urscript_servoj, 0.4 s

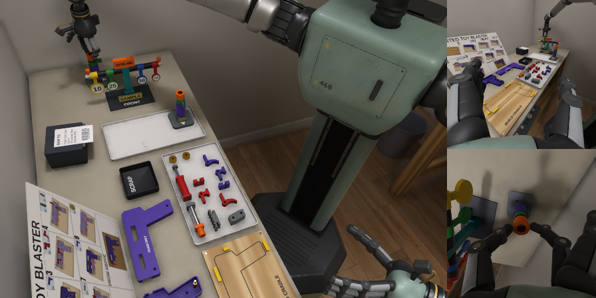R joints -56 115 -52 37 40 59 -122, 285 -882 139, -1 -4 -100, -9 -100 4, 29, tips 0 -25 144, 23 102 129, 0 22 146, -23 103 129. L joints 5 57 0 110 -57 44 126, 464 191 242, 13 -99 -7, -99 -13 -10, 126, tips 0 76 145, 23 -74 147, 0 -74 147, -23 -74 147. Torso joints 739. Base. Camera 873 137 893, -55 -36 -75, -62 78 7
servoj([-0.9828, 2.0016, -0.9052, 0.6409, 0.6974, 1.0355, -2.1370]) # right
rq_move(196) # right
set_thumb([0.000, -0.025, 0.144]) # right
set_index([0.023, 0.102, 0.129]) # right
set_middle([0.000, 0.022, 0.146]) # right
set_ring([-0.023, 0.103, 0.129]) # right
servoj([0.0798, 0.9953, -0.0070, 1.9158, -0.9967, 0.7674, 2.1985]) # left
rq_move(0) # left
set_thumb([0.000, 0.076, 0.145]) # left
set_index([0.023, -0.074, 0.147]) # left
set_middle([0.000, -0.074, 0.147]) # left
set_ring([-0.023, -0.074, 0.147]) # left
set_torso([0.739])
set_base([0.000, 0.000, 0.0000])

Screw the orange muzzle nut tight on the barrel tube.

servoj([-1.0099, 1.9942, -0.8698, 0.6301, 0.6760, 1.0408, -2.1342]) # right
rq_move(239) # right
set_thumb([0.000, 0.003, 0.133]) # right
set_index([0.023, 0.097, 0.133]) # right
set_middle([0.000, -0.019, 0.125]) # right
set_ring([-0.023, 0.099, 0.133]) # right
servoj([0.0812, 0.9948, -0.0081, 1.9158, -0.9968, 0.7663, 2.1990]) # left
set_base([0.000, 0.000, 0.0004])
